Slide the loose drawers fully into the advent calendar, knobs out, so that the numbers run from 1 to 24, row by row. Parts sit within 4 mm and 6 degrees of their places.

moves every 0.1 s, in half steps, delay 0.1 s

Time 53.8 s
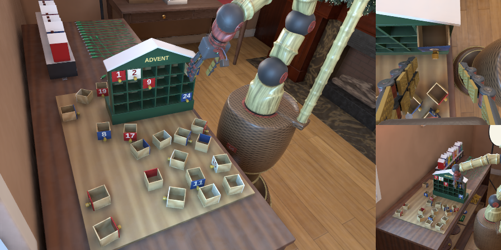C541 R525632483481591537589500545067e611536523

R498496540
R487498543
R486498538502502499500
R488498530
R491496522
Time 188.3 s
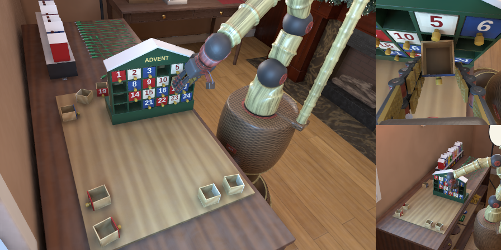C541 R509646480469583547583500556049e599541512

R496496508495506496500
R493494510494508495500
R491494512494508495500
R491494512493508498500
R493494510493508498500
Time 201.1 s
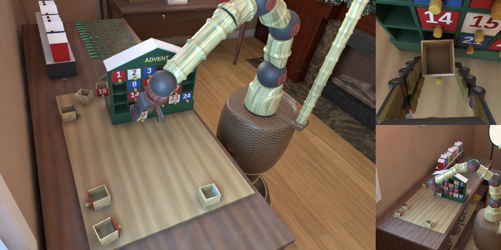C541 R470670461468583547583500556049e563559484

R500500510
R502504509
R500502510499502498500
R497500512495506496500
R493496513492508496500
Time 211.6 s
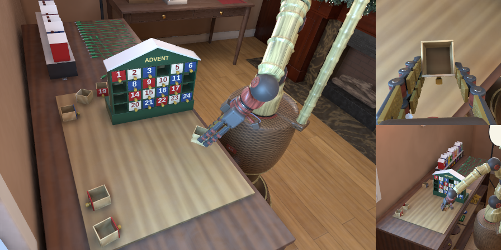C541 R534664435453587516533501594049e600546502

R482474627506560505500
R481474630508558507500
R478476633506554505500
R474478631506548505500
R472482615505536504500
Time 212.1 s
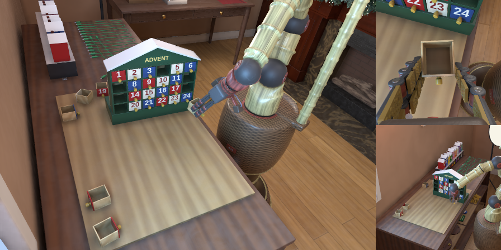C541 R529659467463584540574501567049e602544511

R472490595504522502500
R479494561
R487496535
R494496515
R498498507501500502500
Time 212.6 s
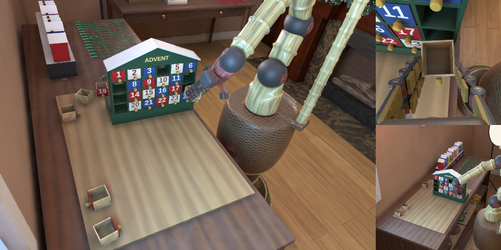C541 R523657484468583546583500556049e605544517

hold
hold
hold
R498498507
R496500511500502497500
R494500512
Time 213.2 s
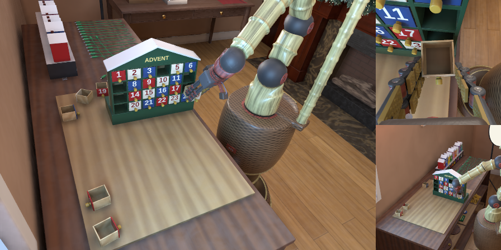C541 R523657485468582547583500556049e605544517

R497502512
R501502512
R503502510499502498500
R497498510496504498500
R493496510495508496500
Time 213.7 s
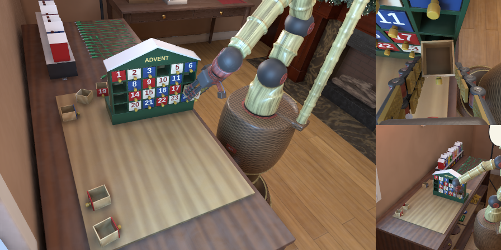C541 R522658487470583547583499555049e605544517

R491494512494510495500
R493494510494508495500
R493494510492508496500
R493494510493508498500
R493494513493508498500
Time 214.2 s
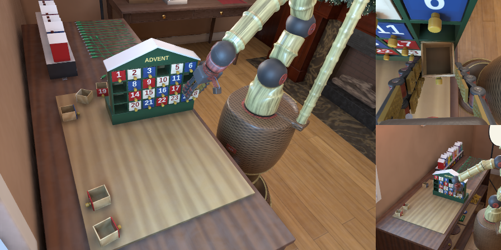C541 R521657488476587544587499550049e605543517

R493494510495508496500
R493494510495506496500
R495494509495506496500
R493494510493506498500
R493494508494506499500
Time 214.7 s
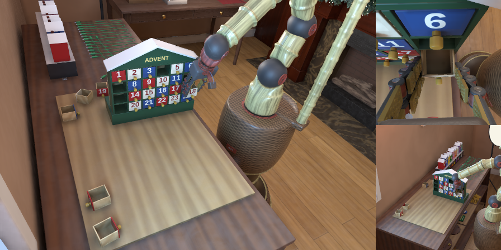C541 R519657491481589540590499544049e604543517

hold
hold
hold
hold
hold
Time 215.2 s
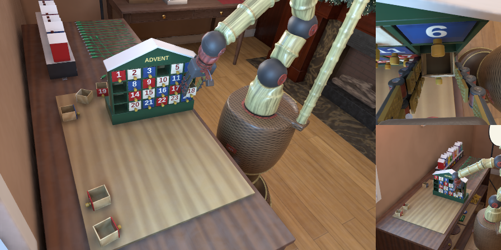C541 R518656491483591539591500542049e604543517

R502498503
hold
hold
hold
R502498503500500500510
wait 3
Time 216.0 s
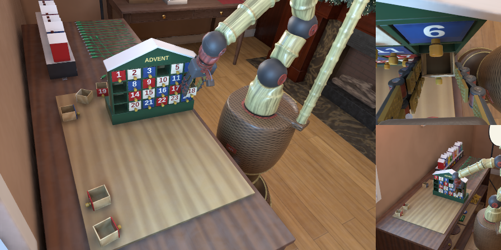C541 R518656491482590539591500542049e604543517

hold
hold
R502498496
R509498483
R517498467
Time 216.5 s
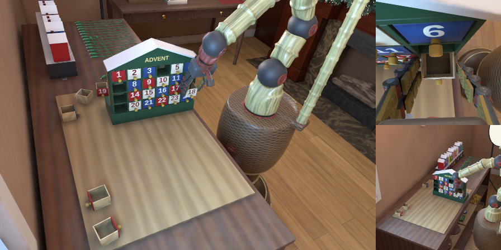C541 R518656491482590539591500542059e604543517

R522498456
R522498460
R524498479
R524498502
R519498521
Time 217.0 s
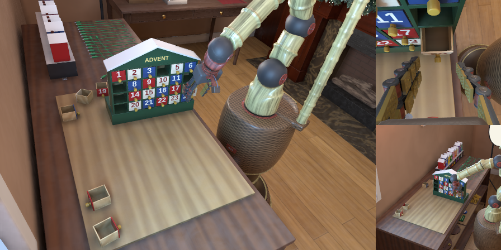C541 R523656482482590539591500542059e603543516

R512498531
R498496540
R490496543
R485496539
R489496531
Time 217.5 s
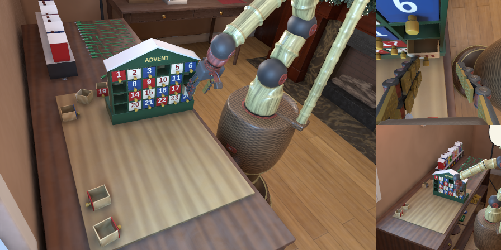C541 R525656490482591539591500542059e608543520

R491498522
R495498514
hold
R499498506
hold
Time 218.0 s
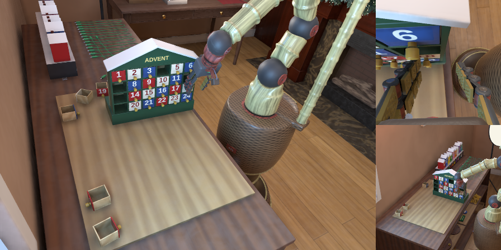C541 R523656494483591539591500542059e609543520

hold
R508498484
R516498458500498500500
R510502421498490497500
R495506395495480494500
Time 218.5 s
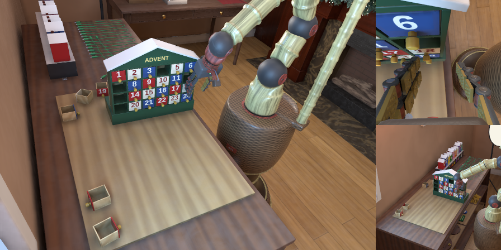C541 R524656490482590539591500543059e608543520

R474508381494470492500
R457510379493464490500
R450510379491460489500
R450510382490456490500
R450510382490452493500
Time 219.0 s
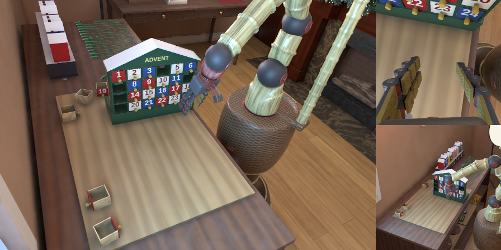C541 R517659461480593530577495564059e594544506

R450510385490450493500
R450510385491448495500
R450510385490446497500
R448508383490444500500
R448508386490444500500
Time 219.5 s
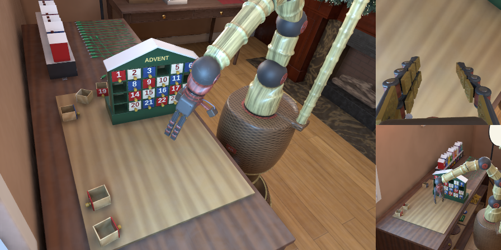C541 R504662431476596515542496591059e582548491

R448508386491446502500
R448510386492446503500
R450508385493446508500
R450510385493446508500
R448506383493448510500
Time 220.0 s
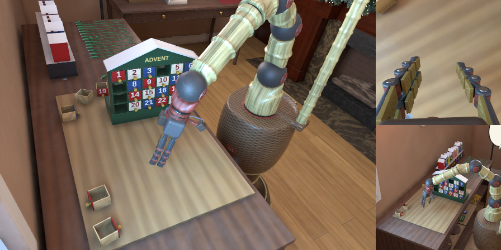C541 R492665402472596498496501600059e572556477

R447508385493450510500
R447508382494454512500
R447508382496456511500
R448508383497462512500
R450508392496468511500
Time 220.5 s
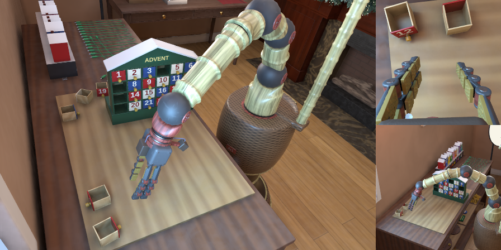C541 R479668371469593483456502590059e561568461

R461506414495476509500
R471500439495484506500
R484496469496492505500
hold
hold
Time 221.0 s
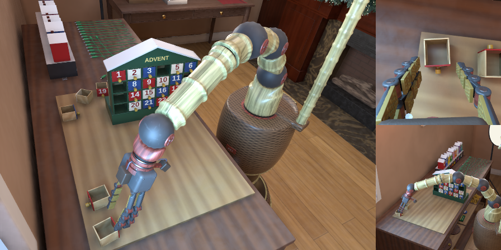C541 R470670351467591476440500580059e554580450

hold
hold
hold
hold
R497494502
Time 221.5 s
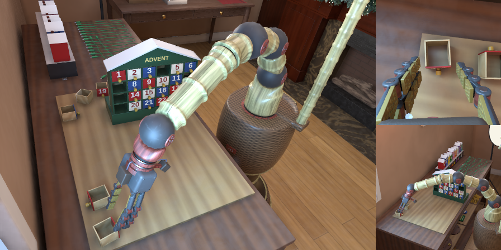C541 R469670351466591475440500580059e554580450

hold
R500496503
hold
hold
R493506498
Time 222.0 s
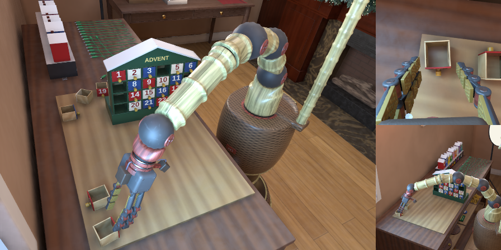C541 R469670351466591475440500580059e554581450

R488518494
R487538493
R491546495
R497542500
R500530503498498501486
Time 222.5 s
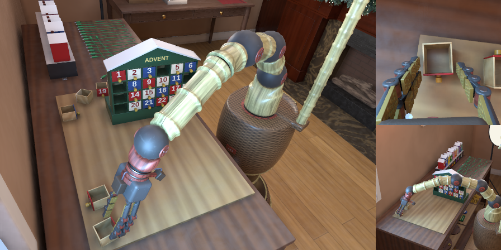C541 R467678349467591475440500580059e552586447

R501516504
R501506504
hold
hold
hold
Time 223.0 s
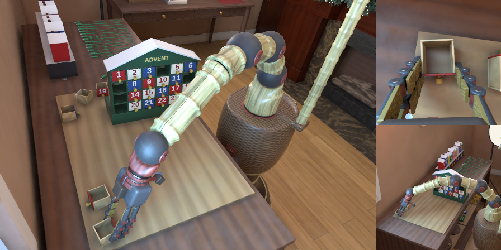C541 R467682349466591474439500579049e551587447

R500492503
R501474504500502500494
R505454514500504500500
R521440544498512501500
R537442578498522501500
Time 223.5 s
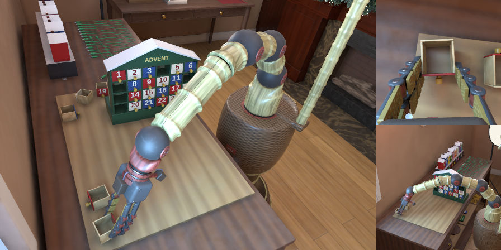C541 R467677350466591475441500581049e552585448

R549450603498530501500
R554462613500534503500
R553474615500538503500
R552476614501542502500
R553474615502544503500
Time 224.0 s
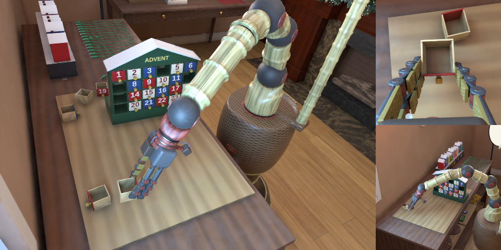C541 R480667376457589483465501594049e566565464

R553472615502546503500
R553472615501548504500
R553472615501548504500
R553472615502550503500
R553472615502550503500
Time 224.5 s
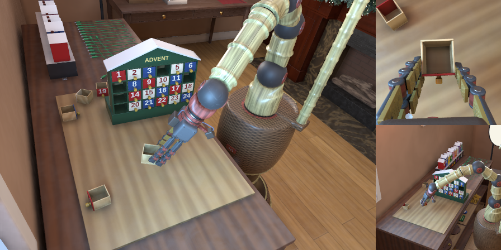C541 R494661405451587501505501600049e580554480

R553472615505550504500
R555472614505550504500
R555470614505550504500
R556472616502548503500
R554472617504546502500
